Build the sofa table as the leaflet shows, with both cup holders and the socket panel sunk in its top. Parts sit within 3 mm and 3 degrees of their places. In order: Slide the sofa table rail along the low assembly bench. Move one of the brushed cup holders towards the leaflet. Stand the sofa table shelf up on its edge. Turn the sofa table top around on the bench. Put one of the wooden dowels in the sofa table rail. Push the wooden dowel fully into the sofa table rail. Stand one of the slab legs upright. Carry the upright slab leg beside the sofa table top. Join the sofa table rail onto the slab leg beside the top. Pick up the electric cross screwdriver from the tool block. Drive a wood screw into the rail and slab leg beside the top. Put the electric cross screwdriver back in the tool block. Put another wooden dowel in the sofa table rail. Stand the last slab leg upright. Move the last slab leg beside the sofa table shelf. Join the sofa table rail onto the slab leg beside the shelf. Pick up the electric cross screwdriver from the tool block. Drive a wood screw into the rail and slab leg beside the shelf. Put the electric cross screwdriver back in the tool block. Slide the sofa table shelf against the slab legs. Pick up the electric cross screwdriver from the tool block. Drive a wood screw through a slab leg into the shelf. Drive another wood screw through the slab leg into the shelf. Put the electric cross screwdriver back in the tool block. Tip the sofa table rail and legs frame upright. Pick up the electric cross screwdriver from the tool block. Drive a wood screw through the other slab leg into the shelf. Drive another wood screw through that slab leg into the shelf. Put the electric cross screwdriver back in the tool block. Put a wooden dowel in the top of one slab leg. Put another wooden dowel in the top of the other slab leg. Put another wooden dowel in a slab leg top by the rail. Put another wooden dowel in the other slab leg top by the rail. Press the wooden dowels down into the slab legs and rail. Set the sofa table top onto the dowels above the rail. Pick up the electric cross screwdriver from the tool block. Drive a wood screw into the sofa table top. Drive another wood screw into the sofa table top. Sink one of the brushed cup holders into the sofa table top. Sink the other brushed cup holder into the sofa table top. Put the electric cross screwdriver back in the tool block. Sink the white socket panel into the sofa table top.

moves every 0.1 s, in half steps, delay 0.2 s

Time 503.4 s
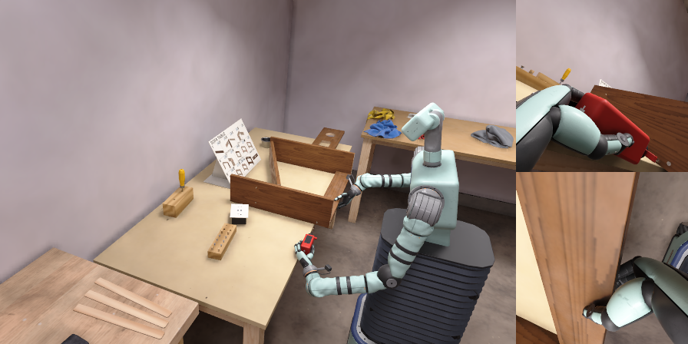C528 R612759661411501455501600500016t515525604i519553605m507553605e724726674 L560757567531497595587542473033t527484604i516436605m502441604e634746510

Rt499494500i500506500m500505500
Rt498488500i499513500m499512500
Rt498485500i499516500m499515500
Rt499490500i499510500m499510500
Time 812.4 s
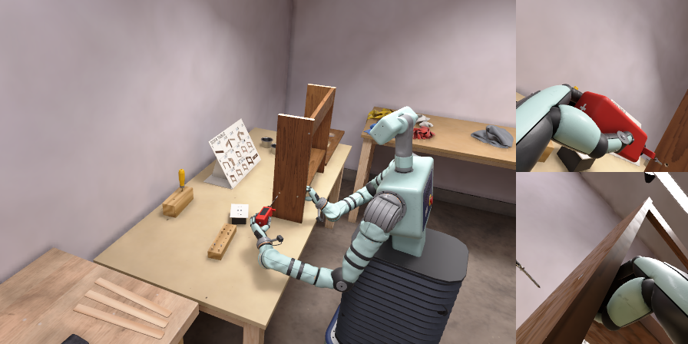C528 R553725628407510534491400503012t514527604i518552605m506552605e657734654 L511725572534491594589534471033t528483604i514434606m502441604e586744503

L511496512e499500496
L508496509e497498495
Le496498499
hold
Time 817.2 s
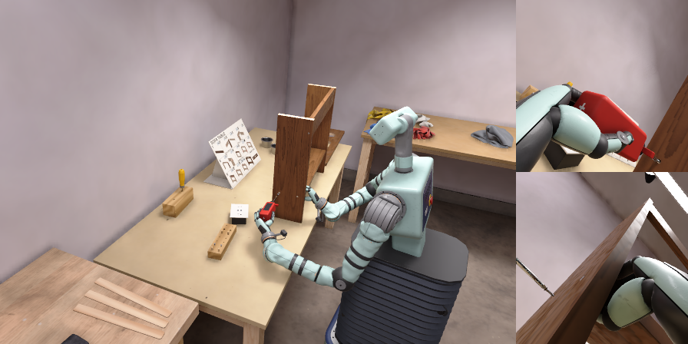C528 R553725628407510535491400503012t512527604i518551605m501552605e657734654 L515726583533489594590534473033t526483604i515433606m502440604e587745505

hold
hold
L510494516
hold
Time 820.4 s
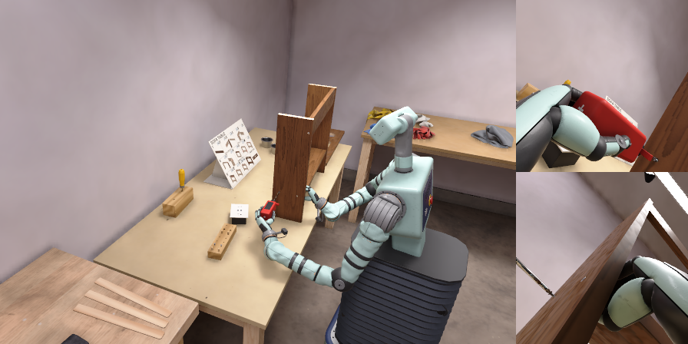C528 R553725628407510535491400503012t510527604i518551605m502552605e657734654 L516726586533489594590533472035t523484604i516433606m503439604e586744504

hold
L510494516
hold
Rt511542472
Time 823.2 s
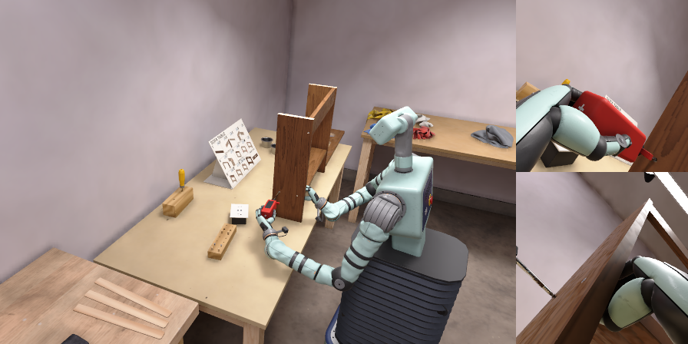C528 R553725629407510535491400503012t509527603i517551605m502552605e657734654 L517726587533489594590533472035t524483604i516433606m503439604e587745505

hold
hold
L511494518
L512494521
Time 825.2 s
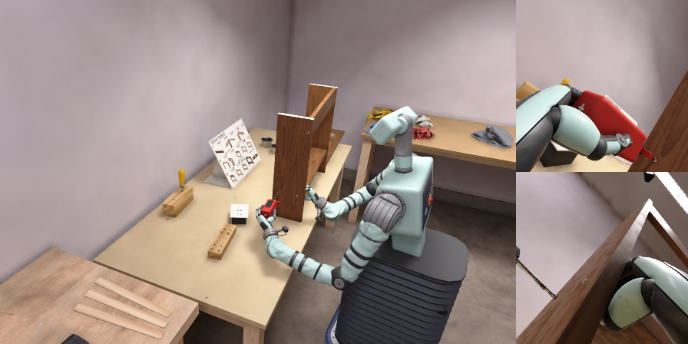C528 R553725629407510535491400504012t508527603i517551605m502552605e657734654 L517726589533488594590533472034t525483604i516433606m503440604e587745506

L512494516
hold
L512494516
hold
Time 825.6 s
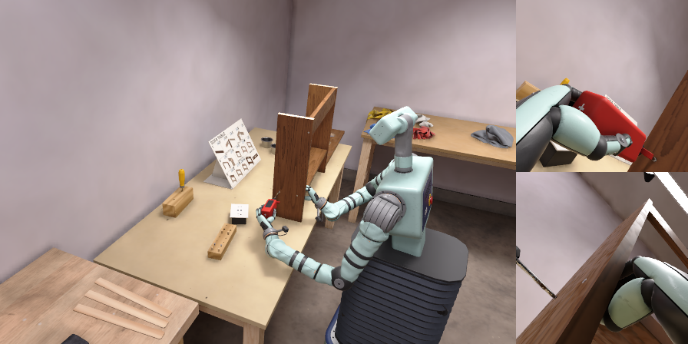C528 R553725629407510535491400504012t508527603i517551605m502552605e657734654 L517726589533488594590533472034t525483604i516433606m503440604e587745506

hold
L513494519
L512494521e494498506
L514494521
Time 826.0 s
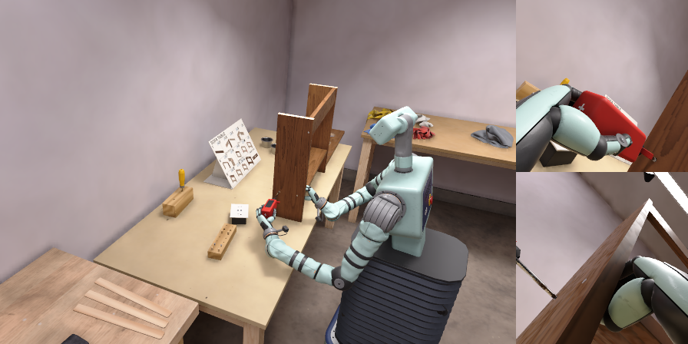C528 R553725629407510535491400504012t508527603i517551605m502552605e657734654 L517726589533488594590533472034t525483604i516433606m503440604e587745506

L514494521
hold
Le493498508
hold
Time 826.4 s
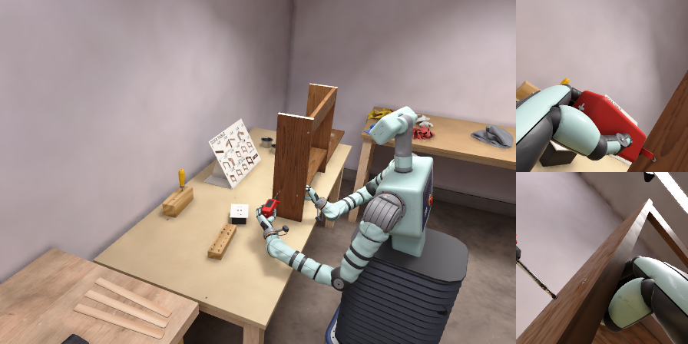C528 R553725629407510535491400504012t507527603i517551605m502552605e657734654 L517726589533488594590533473034t526483604i516433606m503440604e586744505

hold
hold
hold
hold
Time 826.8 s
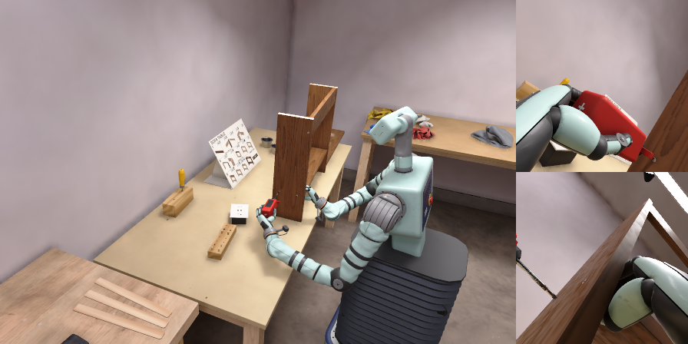C528 R553725629407510535491400504012t507527603i517551605m502552605e657734654 L517726590533488594590533473034t526483604i516433606m503440604e586744504

hold
L513494519
hold
hold
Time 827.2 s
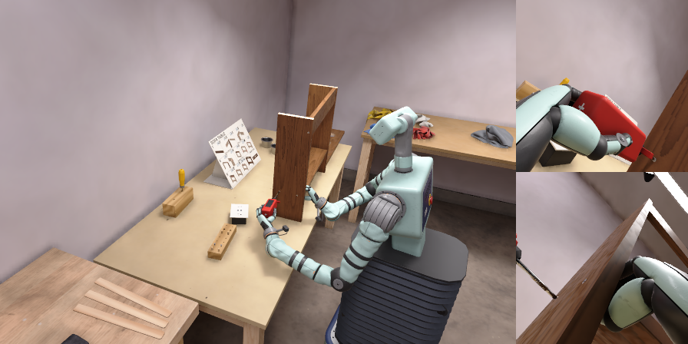C528 R553725629407510535491400504012t507527603i517551605m502552605e657734654 L518726590533488594590533473034t526483604i516433606m503440604e586744504

L513494519
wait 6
L512494521
hold
hold
hold
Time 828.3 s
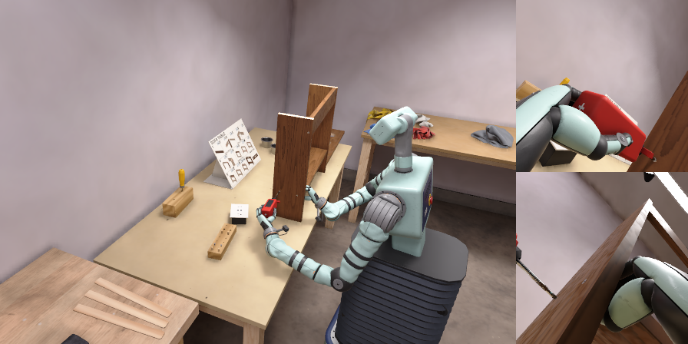C528 R553725629407510535491400504012t507527603i517551605m502552605e657734654 L517726590533488594591532473034t526483604i516433606m503440604e586744504

Rt506524490i500484493m501492496 L513494517
R504498487t499500500i500499500m500499500 L511494512
Rt500499500i500501500m500501500 L508494507
R506498489t501499500i499501500m500501500 L506494500
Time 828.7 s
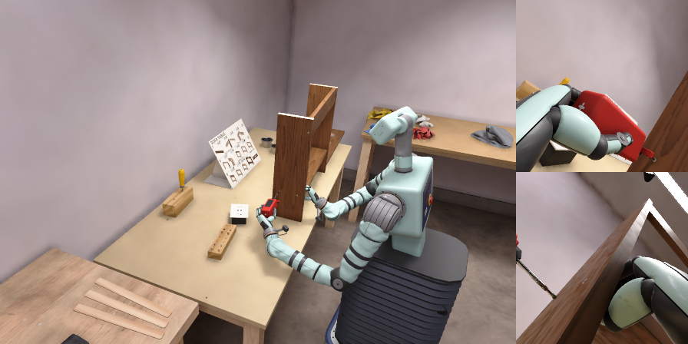C528 R553725629407510534491400504013t507526603i517552605m502552605e657734654 L517726590533488594591532472034t527483604i516433606m503440604e586744504

R504496493t501499500i500501500m500501500 L501496492
R504496495t501498500i500502500m500502500 L495496482
R503496497t502491500i501509500m501508500 L491494470t497475492m501510497
R503496499t504487500i501516499m501514499 L488494465t501475492i500507499
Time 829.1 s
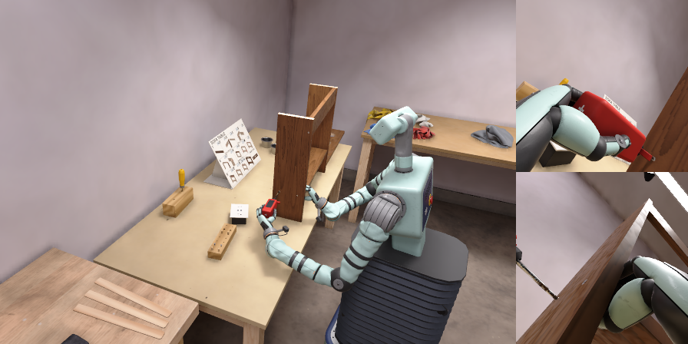C528 R553725629406510534491401504018t507524604i517554605m501555605e658734654 L518726589534489594590534472035t521483604i516433606m503438605e585744503

Rt504488501i502519499m501512500 L493496470t503475492m500512497
R503496499i502516499m501506500 L496496480
Ri502511498 L497496489t503475492
Rt501499500i501505499
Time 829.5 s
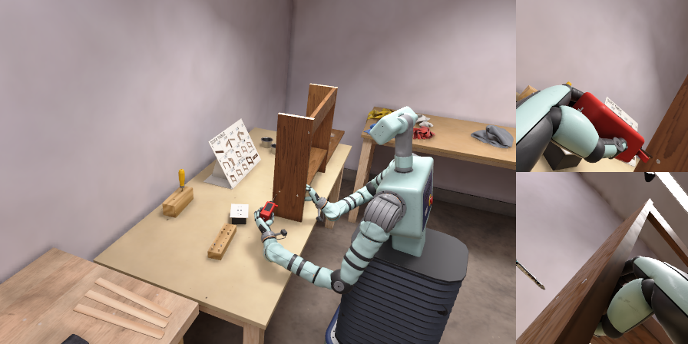C528 R553726629406510534491401503042t511513604i517569605m502567605e658733654 L515726582533489594590534472036t519483604i517433606m503437605e585743500

Ri501501500
Ri500499501 Lt502475492i500507499
R503496497i500497501
R509496497i500496501 L501494496
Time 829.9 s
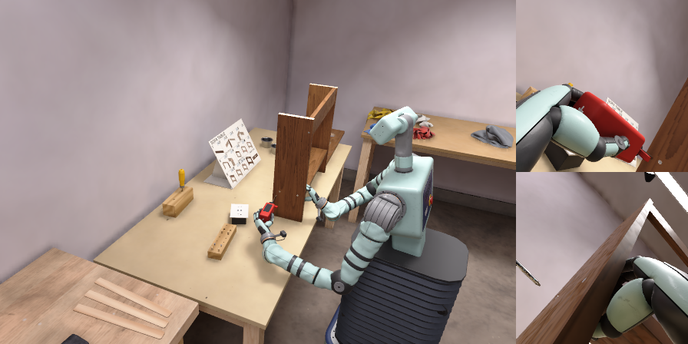C528 R553726629406510534491401503051t512510604i518578604m503568605e658733654 L515726581533489594590534472035t521483604i516433606m502438605e585743499

R520496498i500495501 L502494494
R534496500500502500500i500496500 L503494490
R546496500500504500500i500496500 L506490487t501476493i500507500
R555496499i500496500e539498510 L519478479
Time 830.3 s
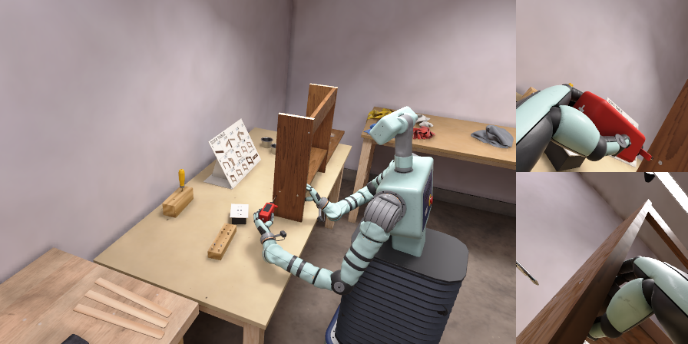C528 R555725629407510534490401503049t512510604i518574605m503568605e660734655 L515725580533489594590534472035t524483604i516433606m502438604e585743499

R562498497e544494512 L536466472
R566498496e549496510 L553454467
R563496493e546496507 L560448465
R549498493 L549458472
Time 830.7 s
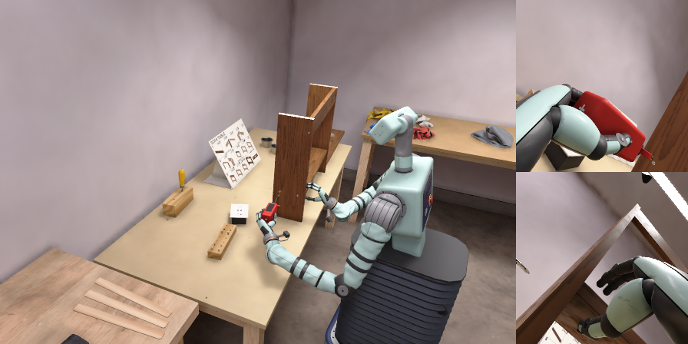C528 R567726629407511536490401504046t512510604i518569605m503568605e669733657 L519722576533490594590534472034t525483604i515433606m502439604e588743493

R533498496 L531472481
R515498499 L516484490
hold
hold
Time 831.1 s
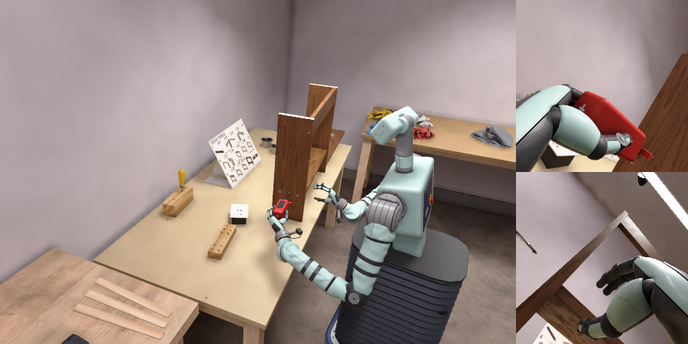C528 R578725627407511536490401504046t512510604i518569605m503568605e678732658 L529713570533490594590534472034t525483604i515433606m502439604e594743483

hold
R504496499 L497494489496498499500
R508498502 L490490478492496499500
R511496504 L484486465485496499500
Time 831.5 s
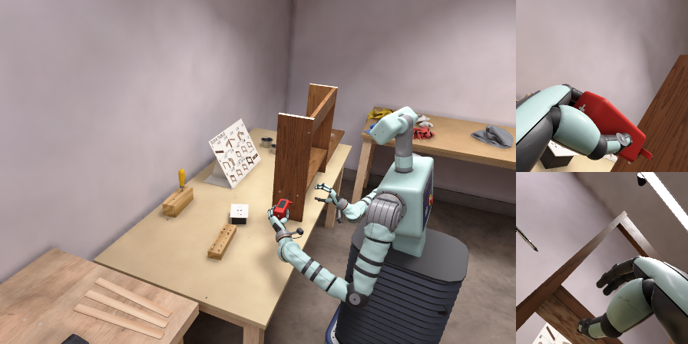C528 R578725627407510536490401504046t512510604i518569605m503568605e678732658 L529713569533489594590534472034t525483604i515433606m502439604e594742483

R513496504 L476484450482494498500
R515496505 L467480435473490498500
R518494508 L460476422469486498500
R520494509 L459474419467486498500
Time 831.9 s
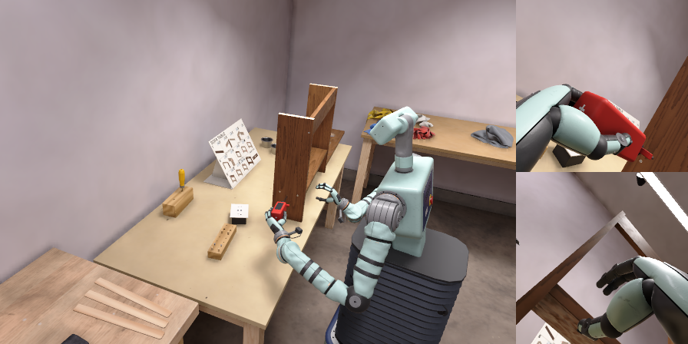C528 R580725628407510536490401504046t512510604i518569605m503568605e680732658 L525712562530499595591530472034t525483604i515433606m502439604e591737472

R520496509 L459474419468488496500e473392414
R520496509 L459474419467486498500e479390428
R520496509 L457474419465486497500e485394443
R522496511 L456474421465486497500
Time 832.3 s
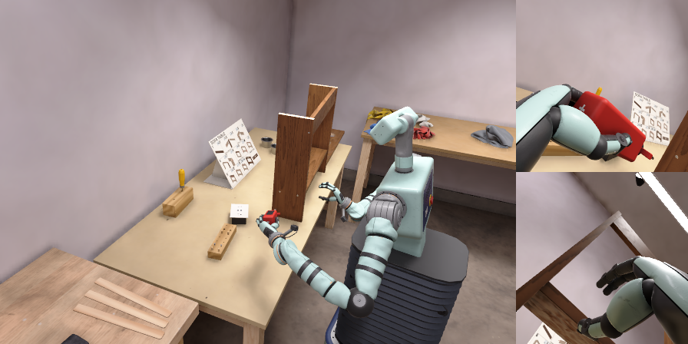C528 R584725630407510536490401504046t512510604i518569605m503568605e684730660 L515708544520523595594521475034t526483604i515433606m502439604e584716451

R522494511 L458474421465486497500
R520496509 L458474421465486497500
R520496509 L457474419465486497500
R520496509 L455474418465486497500
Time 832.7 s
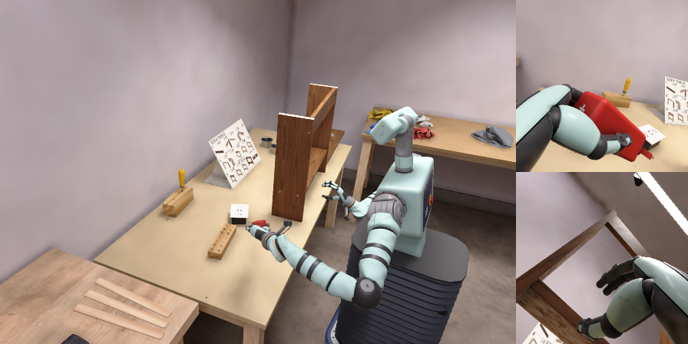C528 R588724632407510536490401503046t512510604i518569605m503568605e688727661 L505704526512547587597513480034t526482604i515433606m502439604e582693441

R520496509 L455474418465486497500
R522496509 L457474419465486497500
R522496511 L457476419465486499500
R520494511 L456476421463486498500
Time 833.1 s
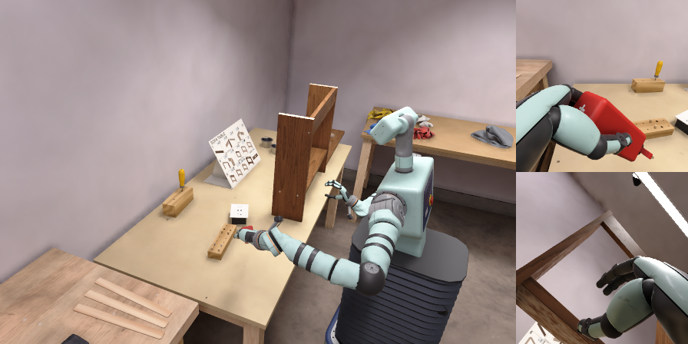C528 R592724634407510536490401504046t512510604i518569605m503568605e692725662 L494700507505568573599506488034t526482604i515433606m502439604e580677439

R520494509e510486509 L456476421463486497500
R520496509 L457476419465486497500
R522496511 L457476419465486499500
R522496509 L457476419463486498500
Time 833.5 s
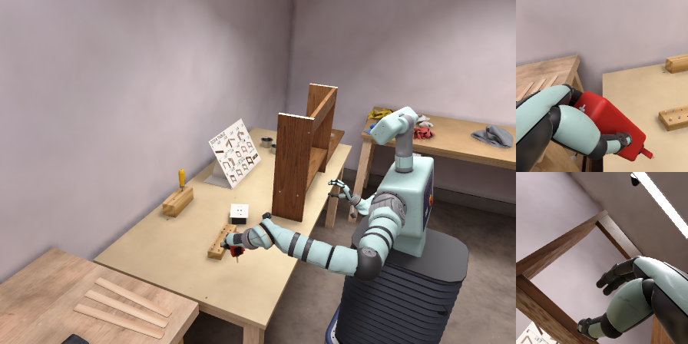C528 R596724636407511536490401504046t512510604i518569605m503568605e695722664 L483696489501585552600501497034t526482604i515433606m502439604e576666441

R520496509 L460478422465486497500
R517496507 L465480432471486499500
R515496507 L472482445475488500500
R513498506 L482486458482492498500
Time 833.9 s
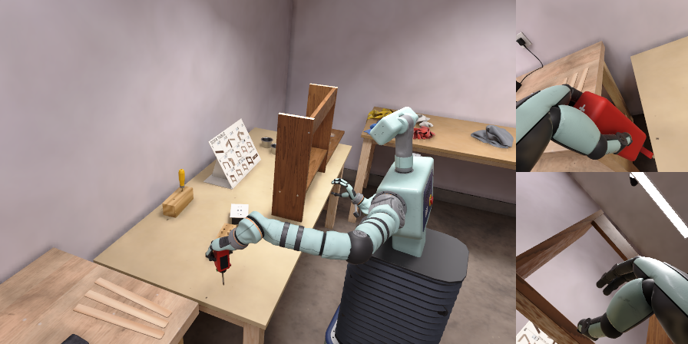C528 R600723638407511536490401504046t512510604i518569605m503568605e699719665 L473692471499596528600499506034t526482604i515433606m502439604e570656447

R509498505 L490488472487496500500
L497492484
hold
L504494499498498499500
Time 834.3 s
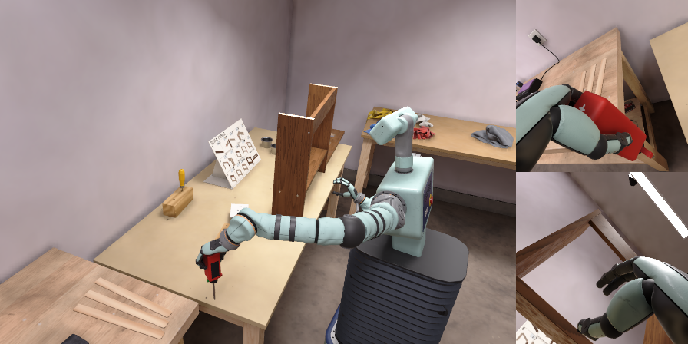C528 R602723639407510536490401503046t512510604i518569605m503568605e701717666 L468690462498599515599500512034t526482604i515433606m502439604e565649453

hold
hold
hold
hold
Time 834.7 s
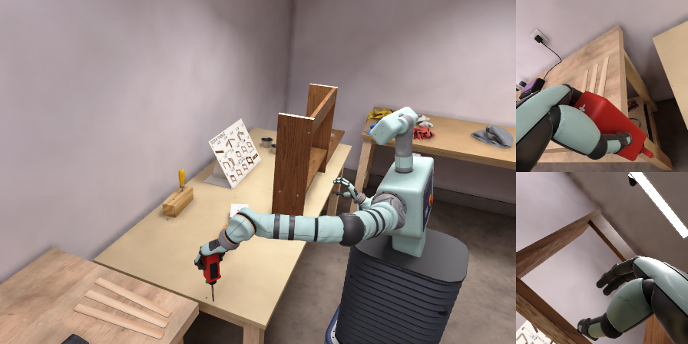C528 R602723639407510536490401503046t512510604i518569605m503568605e701717666 L467690461498599513599500513034t526482604i515433606m502439604e565648454

L508492501
R504498501
hold
hold
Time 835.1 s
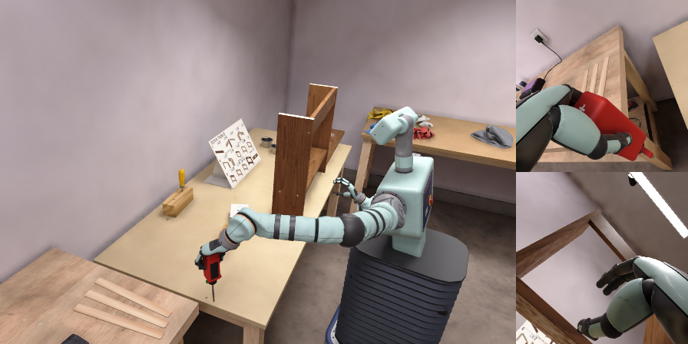C528 R602723639407510536490401504046t512510604i518569605m503568605e701717666 L468690461498599513599500513034t526482604i515433606m502439604e565649453

B501500499
B503501494
B508503483
B514505471
B519507459
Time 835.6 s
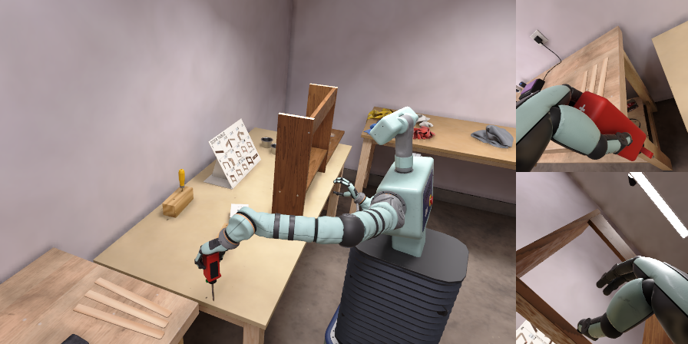C528 R603723640407510536490401504046t512510604i518569605m503568605e701717665 L467690462498599513599500512034t526482604i515433606m502439604e564649454

L499496504 B524509449
R501498503 B529510441
B532511434
B534511429
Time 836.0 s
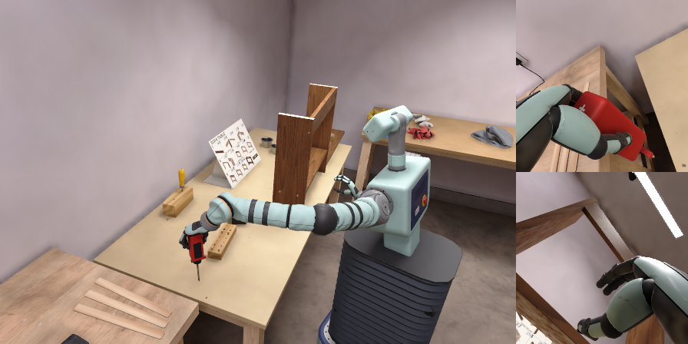C528 R605723648413510547491401505046t512510604i518569605m503568605e706717661 L449690488500599513600500500034t526482604i515433606m502439604e545648468

B536511426
B537512425
B536512426
B534511430
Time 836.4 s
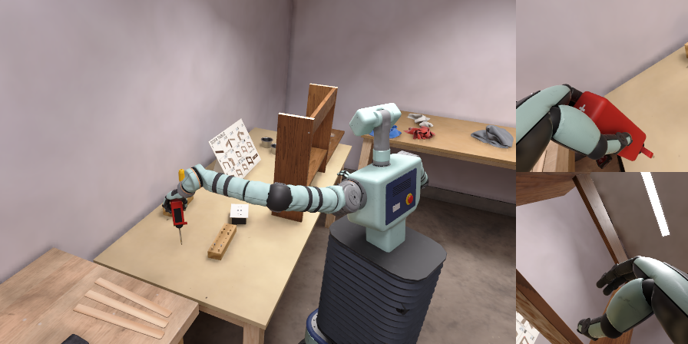C528 R613723661425510565492401507046t512510604i518569605m503568605e715717653 L425690539503599513598500479034t526482604i515433606m502439604e515649499

B531510435
B527509443
B523508452
B519507462
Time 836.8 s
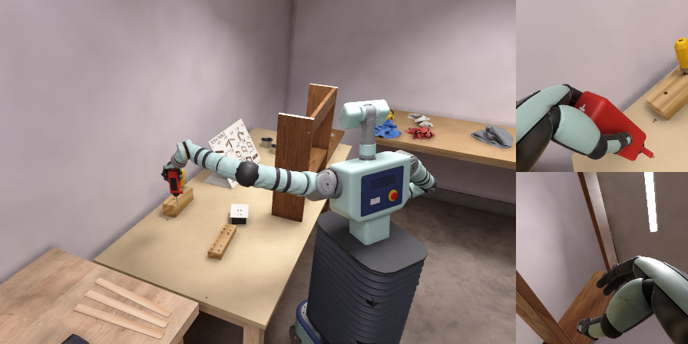C528 R622723673441511580493401508046t512510604i518569605m503568605e720717642 L413690595506599512591500458034t526482604i515433606m502439604e492649536

B513505473
B507503485
hold
hold
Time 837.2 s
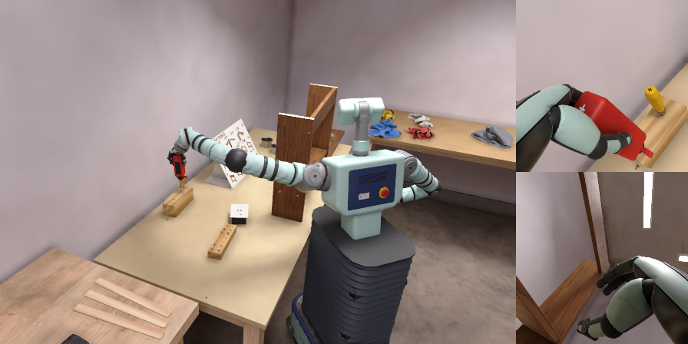C528 R629723679451511587495401509046t512510604i518569605m503568605e723717636 L412690627507599511585500447034t526482604i515433606m502439604e483649558

hold
hold
hold
hold
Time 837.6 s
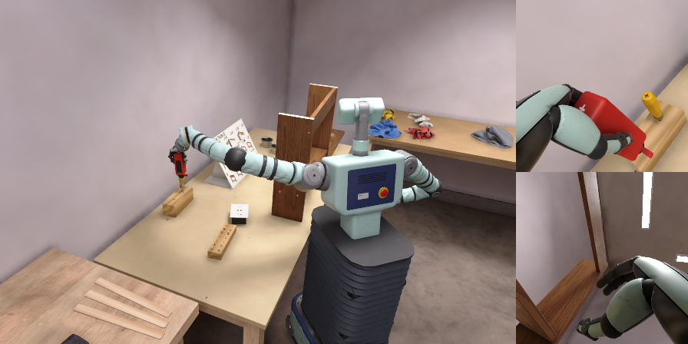C528 R630723679452510587495401509046t512510604i518569605m503568605e723717636 L412690629507599511584500446034t526482604i515433606m502439604e482649560

hold
hold
hold
Li500507500m501510497
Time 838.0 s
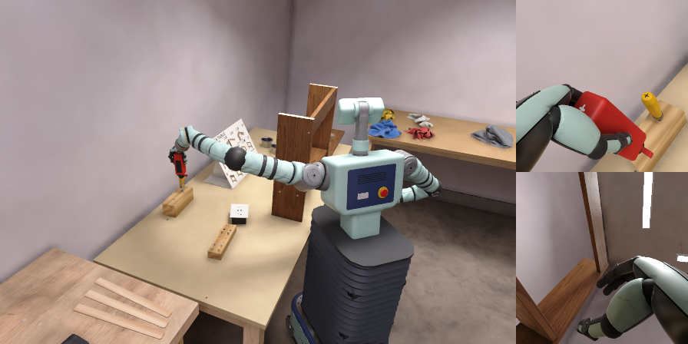C528 R630723679452510587495401509046t512510604i518569605m503568605e723717636 L412690629507599511584500446034t526482604i515433606m502439604e482649560

hold
hold
Le496504499
Le495512496
L508496494
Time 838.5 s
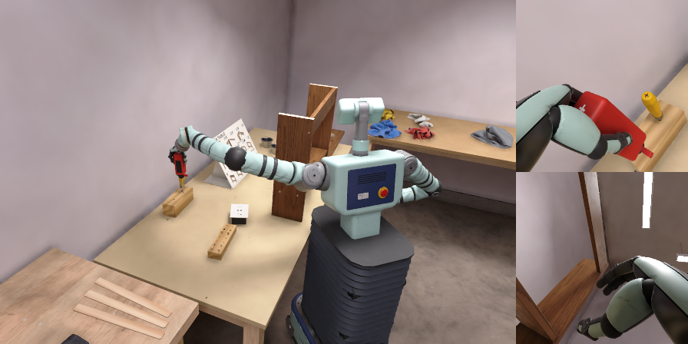C528 R630723679452510587495401509046t512510604i518569605m503568605e723717636 L412690629507599511584500446034t526482604i515433606m503439604e482649560

L507498483e490548480
L503502472e493550477
L500506468
L493512477
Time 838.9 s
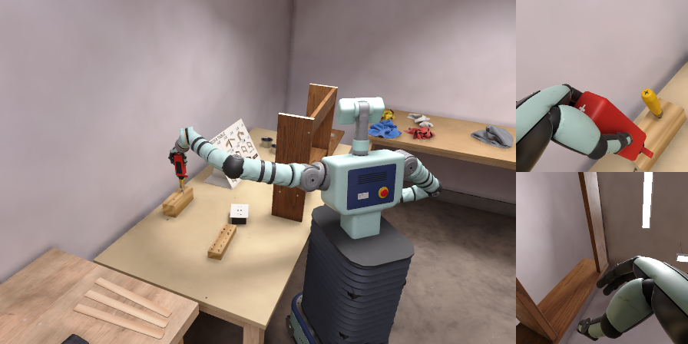C528 R630723679452510587495401509046t512510604i518569605m503568605e723717636 L412691627507599511584500446034t527482604i515433606m503439604e480656557

L485516489
L478518510e493508529
L469516526e488530551
L469510536501500503500
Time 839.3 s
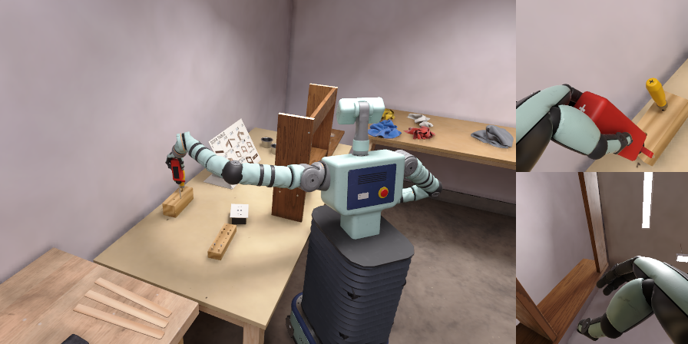C528 R630723679452510587495401509046t512510604i518569605m503568605e723717636 L409695623508599511584500446034t527482604i515433606m503439604e480661555

L476506543
L484502535t497477493i500507499
L494496525
L498494512
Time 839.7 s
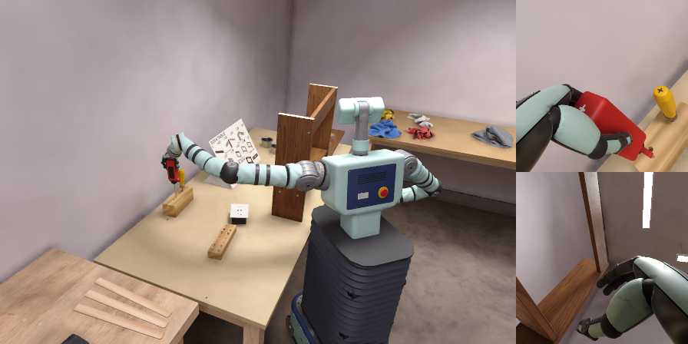C528 R630723679452510587495401509046t512510604i518569605m503568605e722717636 L402699631508599512584500446034t527482604i515433606m503439604e477668568

L501494503
hold
hold
L503494499499506502500
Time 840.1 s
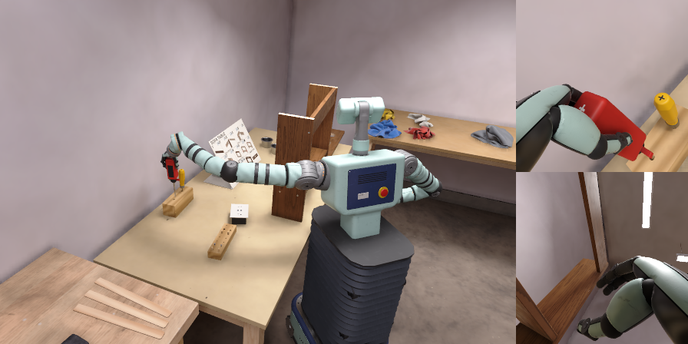C528 R630723679452510587495401509046t512510604i518569605m503568605e723717636 L401699634507599511584500446034t526482604i515433606m503439604e476670574

L503494499501512504500
L501498496501516504500
L500500494499518504500
L501504496499512502500
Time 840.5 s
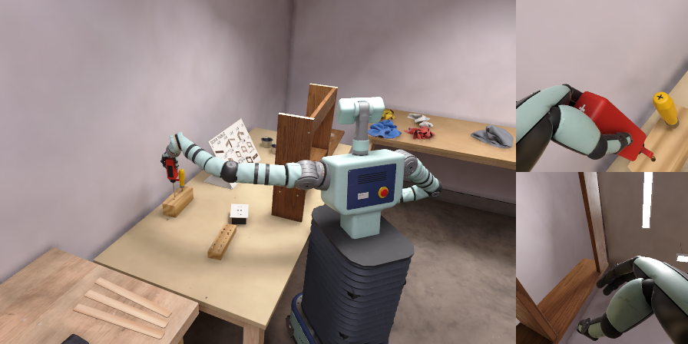C528 R630723679452510587495401509046t512510604i518569605m503568605e723717636 L401700634506599511581502441034t526482604i515433606m503439604e476670574

L504508499
L504510499
L503512497
L503520497
